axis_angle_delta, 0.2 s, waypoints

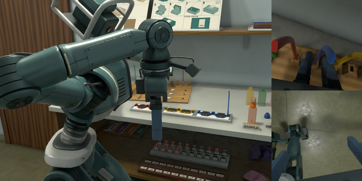R 252 -386 1087, 0 0 -100, -2 -100 0, 110. L 339 817 859, 16 73 -67, 98 -22 0, 18. Base. Camera 243 -984 1365, -6 95 -31, 100 5 -5

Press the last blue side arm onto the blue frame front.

left position: 0.0 0.0 0.1; gripper: 0.0
base: 0.0 0.0 0.0
